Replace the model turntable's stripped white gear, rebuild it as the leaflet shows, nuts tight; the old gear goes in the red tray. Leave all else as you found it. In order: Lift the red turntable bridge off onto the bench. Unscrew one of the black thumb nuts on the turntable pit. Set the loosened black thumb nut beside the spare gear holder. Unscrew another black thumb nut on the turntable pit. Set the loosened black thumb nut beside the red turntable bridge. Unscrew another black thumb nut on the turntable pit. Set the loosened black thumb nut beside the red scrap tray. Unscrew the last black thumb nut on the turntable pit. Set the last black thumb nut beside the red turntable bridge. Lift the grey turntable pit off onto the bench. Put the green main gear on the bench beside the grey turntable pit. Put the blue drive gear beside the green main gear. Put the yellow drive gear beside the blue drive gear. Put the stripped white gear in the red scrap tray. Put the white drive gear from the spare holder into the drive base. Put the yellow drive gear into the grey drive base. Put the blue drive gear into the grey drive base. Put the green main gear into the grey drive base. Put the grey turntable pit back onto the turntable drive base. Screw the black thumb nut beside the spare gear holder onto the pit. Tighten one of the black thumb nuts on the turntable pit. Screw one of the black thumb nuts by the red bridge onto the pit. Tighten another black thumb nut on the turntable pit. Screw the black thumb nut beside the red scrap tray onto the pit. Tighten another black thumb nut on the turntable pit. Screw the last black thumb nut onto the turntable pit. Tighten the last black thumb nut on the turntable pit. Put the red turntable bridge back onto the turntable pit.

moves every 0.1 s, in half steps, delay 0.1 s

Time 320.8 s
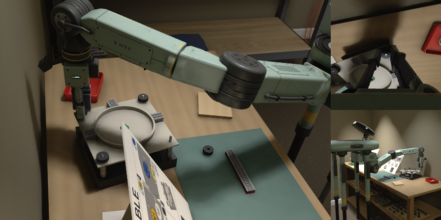C539 R457648432500600500501500600024e542602404

R500500500500612500500
R500500500500614500500
R500500500500614500500
R500500500500614500500
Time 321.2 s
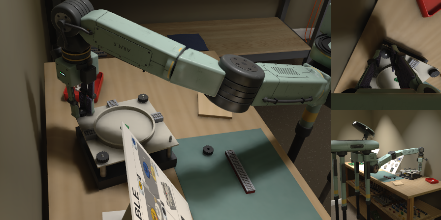C539 R457648432500600500572500569024e542604404

R500500500500616500500
R500500500500618500500
R500500500500616500500
R500500500500608500500
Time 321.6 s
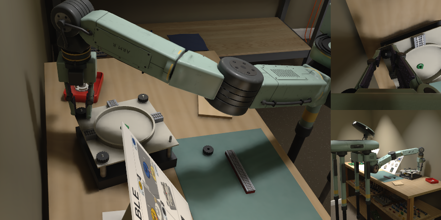C539 R457648432500600500600500497024e541606404

R500500500500572500500
R499500498500534500500
R499500498
hold
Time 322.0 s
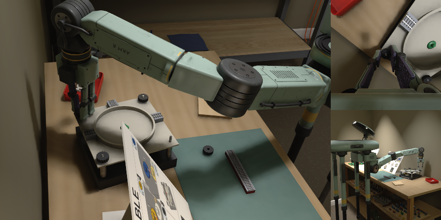C539 R457648432500600500586500448024e541607404

R499500498500502500514
hold
hold
hold
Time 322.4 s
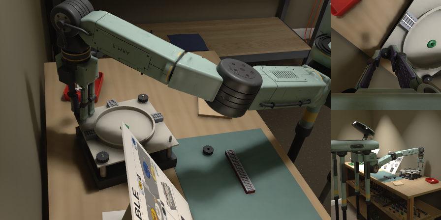C539 R457648432500600500585500448029e541607404

hold
hold
R502494499
R515472499500494500500
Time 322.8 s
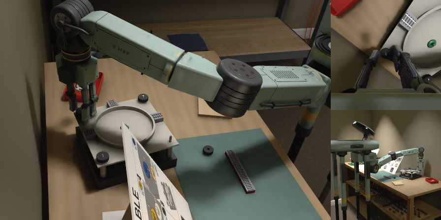C539 R457648432500600500585500447038e541607404

R534450495500486500500
R569456492500474500500
R597480487500464500500
R615496485499458498500
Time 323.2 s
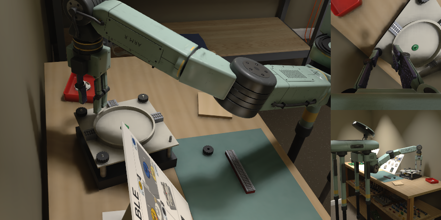C539 R467640431499600500591501459038e546603399

R620498486501456497500
R618500489501454497500
R618500487501454497500
R618500487501456497500
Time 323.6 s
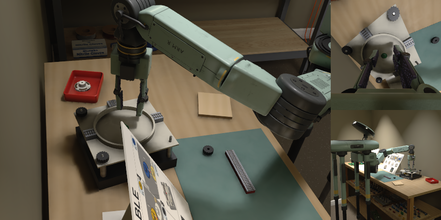C539 R491640428499600500599501489038e563600382

R617502485501456497500e589496450
R615508485501454497500
R613518486501454497500
R609536487501452497500
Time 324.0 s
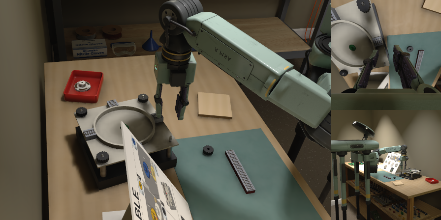C539 R515641425499600500598502521038e582598371

R602552490501452497500
R590566492501454497500
R577574492501458497500
R553566493501462497500
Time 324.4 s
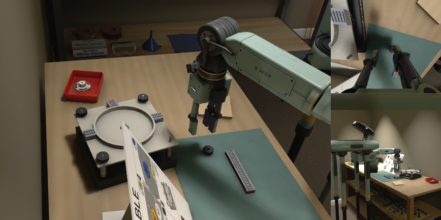C539 R535652423499600499586501551038e601600365

R526550496501468497500
R508528499501480497500
R502516499
R500506500500500500500
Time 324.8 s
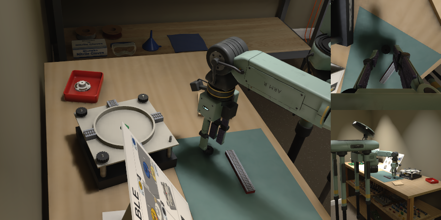C539 R540661423500600500575500566038e608602364

hold
hold
R500516500
R500532500
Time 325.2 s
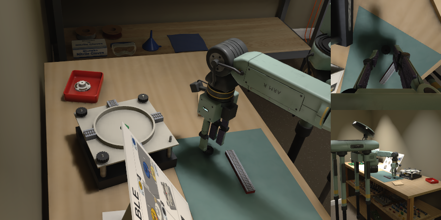C539 R540661423500600500575500566038e608602364

R500536500
R500526500
R500514500
hold
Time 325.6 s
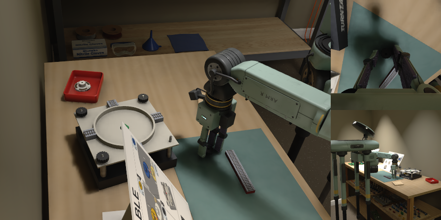C539 R540668423500600500575500566038e607605363

R500500500
R500500500500500500462
hold
hold
hold
